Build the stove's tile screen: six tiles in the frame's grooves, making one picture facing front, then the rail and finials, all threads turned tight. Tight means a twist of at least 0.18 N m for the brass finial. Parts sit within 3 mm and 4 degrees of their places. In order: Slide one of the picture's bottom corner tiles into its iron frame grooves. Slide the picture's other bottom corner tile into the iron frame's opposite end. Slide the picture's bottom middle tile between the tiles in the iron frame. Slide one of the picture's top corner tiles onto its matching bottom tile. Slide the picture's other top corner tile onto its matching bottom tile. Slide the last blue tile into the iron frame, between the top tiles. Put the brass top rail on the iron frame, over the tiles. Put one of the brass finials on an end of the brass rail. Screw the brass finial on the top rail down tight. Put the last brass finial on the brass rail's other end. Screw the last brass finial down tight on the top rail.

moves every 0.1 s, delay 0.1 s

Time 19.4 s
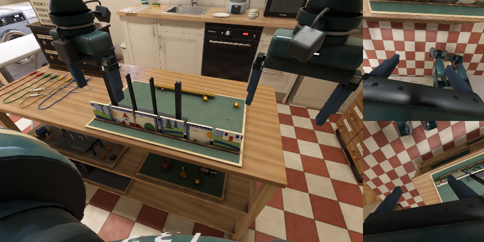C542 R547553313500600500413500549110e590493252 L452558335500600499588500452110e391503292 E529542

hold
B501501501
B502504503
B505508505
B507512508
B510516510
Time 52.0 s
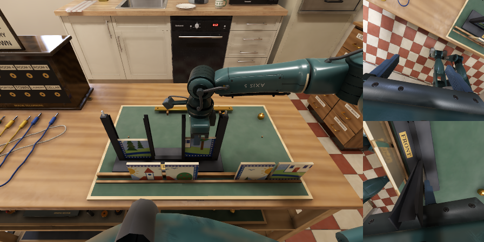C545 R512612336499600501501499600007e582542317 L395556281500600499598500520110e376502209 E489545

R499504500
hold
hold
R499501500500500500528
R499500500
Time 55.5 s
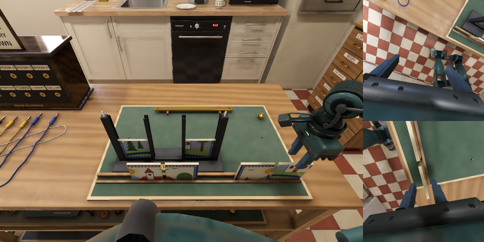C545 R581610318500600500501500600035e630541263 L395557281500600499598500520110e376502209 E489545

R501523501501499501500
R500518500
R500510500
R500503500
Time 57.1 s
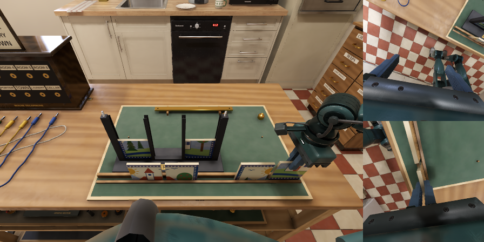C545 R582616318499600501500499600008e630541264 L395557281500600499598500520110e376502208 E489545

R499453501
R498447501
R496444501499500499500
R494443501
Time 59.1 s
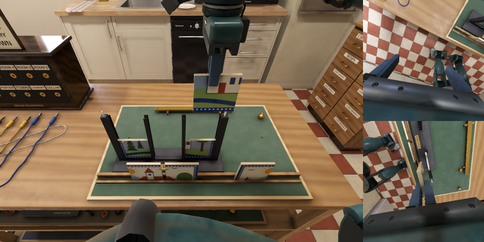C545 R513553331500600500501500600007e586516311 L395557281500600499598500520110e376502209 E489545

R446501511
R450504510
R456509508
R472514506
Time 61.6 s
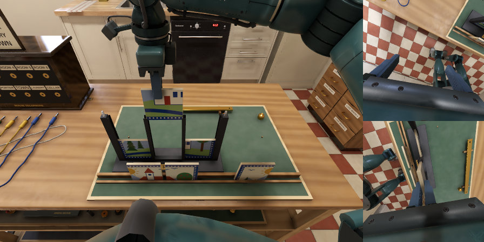C545 R486566337499600500500500600007e558520320 L395557281500600499598500520110e376502209 E489545

R500533500
R500540500e502515503
R500545500
R500546500
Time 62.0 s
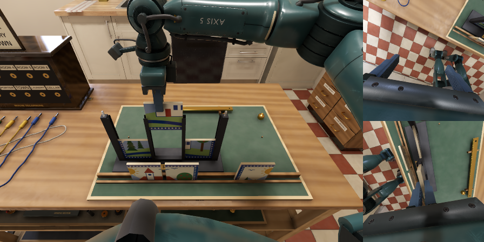C545 R486579337499600500500500600007e559525321 L395557281500600499598500520110e376502209 E489545

R500547500
R500546500
R500542499
R500536499
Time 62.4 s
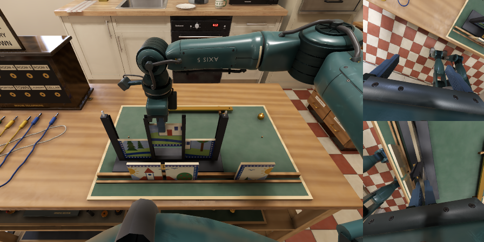C545 R486599337499600500500500600007e559535322 L395557281500600499598500520110e376502209 E489545

R500527500
R500518500
R500512500
R500509500
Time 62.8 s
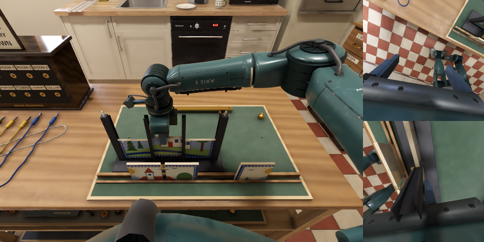C545 R486611337499600500500500600007e558542322 L395557281500600499598500520110e376502208 E489545

R500505500
hold
hold
R500501500500500500528
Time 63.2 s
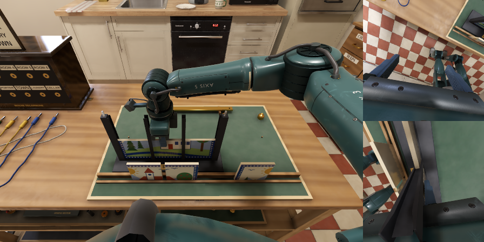C545 R486613337499600500500500600008e557543322 L395557281500600499598500520110e376502209 E489545

R500500500
R500499500
R500497500
R500490500
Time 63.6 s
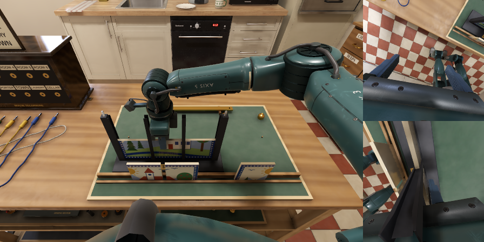C545 R486613337499600500500500600026e558543322 L395557281500600499598500519110e376502209 E489545

R500482500
R500471499
R501464495
R500467483
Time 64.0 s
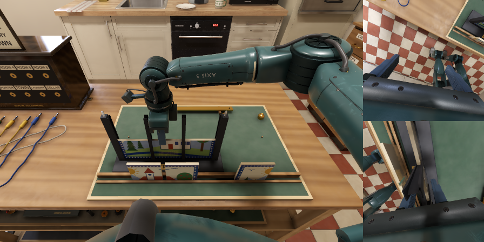C545 R486606336499600500500500600036e558539322 L395557281500600499598500520110e376502209 E489545

R501476468500500499500
R505491458
R511506458e509497499
R521521473e517504498
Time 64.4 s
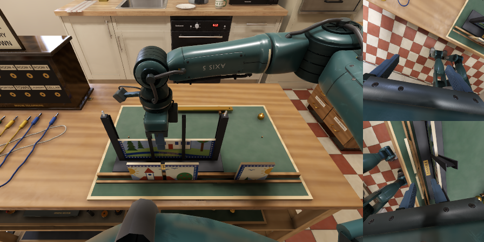C545 R487596322500600501500499600036e561533322 L395557281500600499598500520110e376502209 E489545

R527529491
R524529502
R515522503499500500500
R507513502
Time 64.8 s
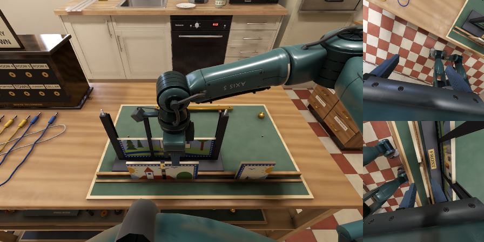C545 R496605318500600500500500600036e569535321 L395555281500600499598500520110e376501208 E489545

hold
hold
hold
R499511500
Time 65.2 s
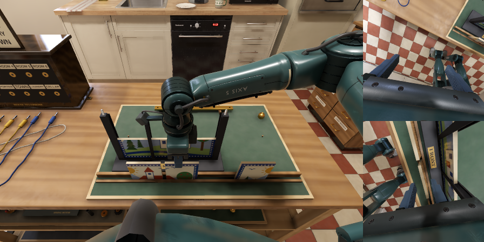C545 R498608319500600500500500600036e571537321 L395555281500600499598500520110e376501208 E489545

R499522500
R500524500
R500518500501500501500
R500510500
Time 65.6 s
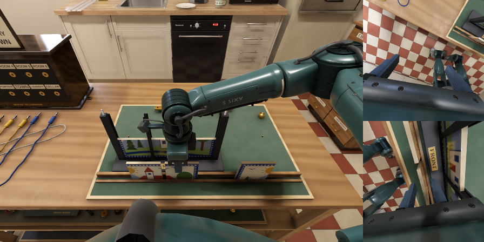C545 R497616319500600500500500600036e570541321 L395555281500600499598500520110e376501208 E489545

hold
hold
hold
R500500500500500500465
hold
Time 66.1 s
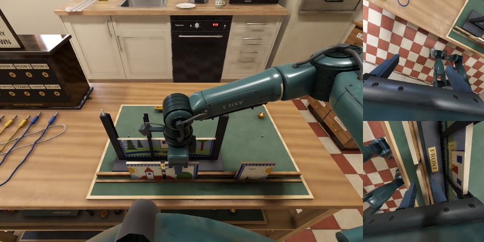C545 R497618319499600501500499600035e570543321 L395555281500600499598500520110e376501208 E489545

hold
hold
hold
hold
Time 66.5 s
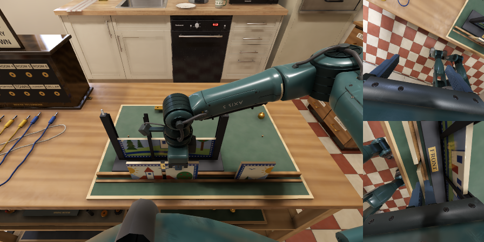C545 R497618319499600501500499600008e570543321 L395555281500600499598500520110e376501209 E489545

R500494500
R500485500
R500473500
R500462501
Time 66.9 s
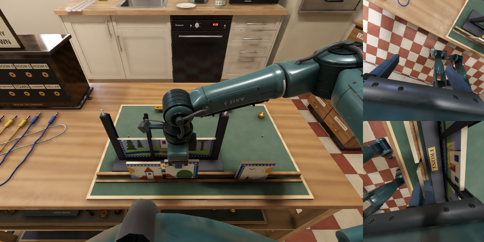C545 R497613319499600501500499600008e570541321 L395555281500600499598500520110e376501208 E489545

R500454501500500499500
R500450500
R501447500e503471496
R501446501e503471495
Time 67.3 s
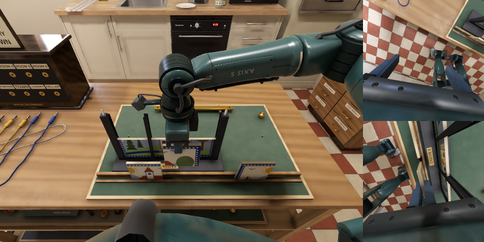C545 R498594319500600501500499600007e572532320 L395555281500600499598500520110e376501208 E489545

R501445503e502472494
R502446503
R504446505499501499500
R507448509
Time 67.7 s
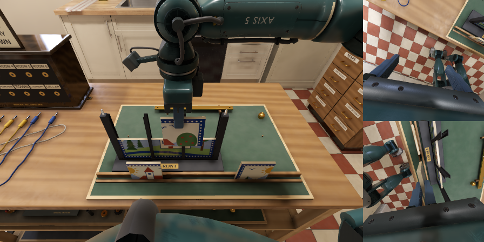C545 R498570320499600500500500600007e573520318 L395555281500600499598500520110e376501208 E489545

R513455517500500500500
R521466526
R525482531
R526499532
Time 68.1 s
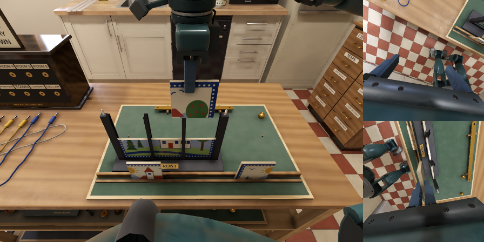C545 R505553328499600500501500600007e576514315 L395555281500600499598500520110e376501209 E489545

R520511525
R510516513
R503514504
R500507500
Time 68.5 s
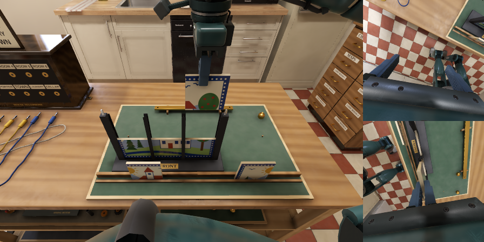C545 R512558337500600500501500600007e581517314 L395555281500600499598500520110e376501208 E489545

hold
hold
R500501500
R499503499
R499505499
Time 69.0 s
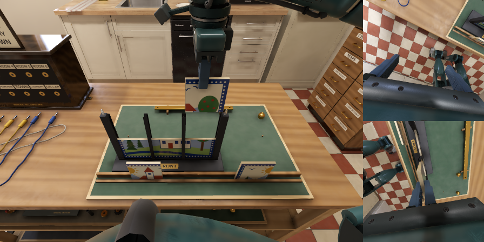C545 R512559337500600500501500600007e582518314 L395555281500600499598500520110e376501208 E489545

R500505500500500501500
R500506500
R500506500
R500506500e501499499
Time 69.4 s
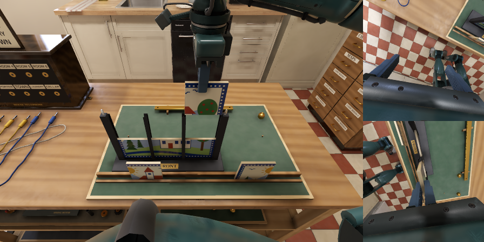C545 R512561336499600500501500600007e582519314 L395555281500600499598500520110e376501208 E489545

R500505500
R500504500
R500505500
R500505500
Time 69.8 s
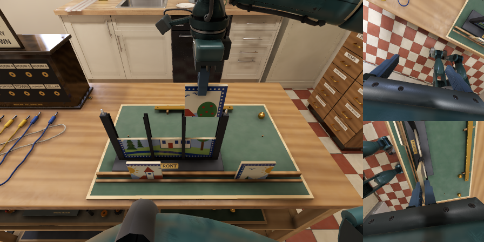C545 R512564337499600500501500600007e583519314 L395555281500600499598500520110e376501208 E489545

hold
hold
hold
R500511500
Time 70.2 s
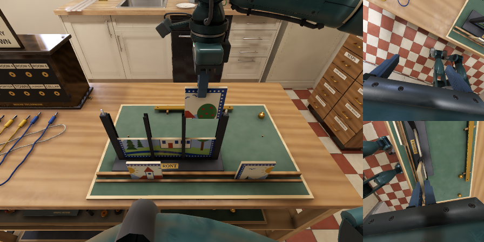C545 R512565337499600500501500600007e583520314 L395555281500600499598500520110e376501208 E489545

R500524500
R500537500
R500541499
R500536499
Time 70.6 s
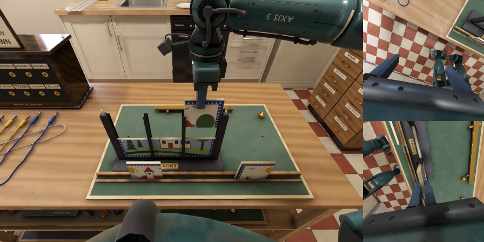C545 R512576337499600500501500600007e584524315 L395555281500600499598500520110e376501208 E489545

R500525500
R501517500
R500511500
R500506499
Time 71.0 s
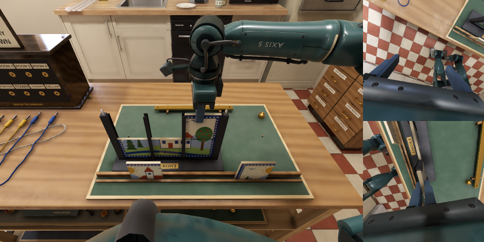C545 R512587337499600500501500600008e584530316 L395555281500600499598500520110e376501208 E489545

hold
hold
hold
R500503500500500500528
hold
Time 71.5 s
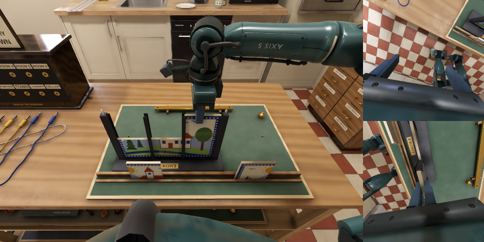C545 R512587337499600501501499600007e584530316 L395555281500600499598500520110e376501209 E489545

R500501500
R500496500
R501488499
R503481496
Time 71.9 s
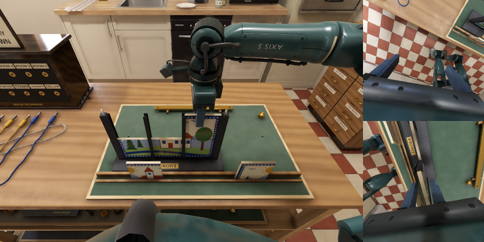C545 R512587336499600501501499600035e584530316 L395555281500600499598500520110e376501208 E489545

R509476484
R517477471e520486488
R526488461
R533502459499500499500
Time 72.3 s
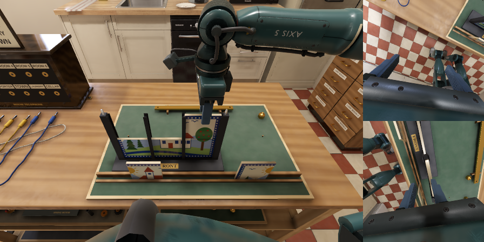C545 R516578330499600501501499600035e589526313 L395555281500600499598500520110e376501208 E489545

R538518469
R542530482
R543538494
R542541501
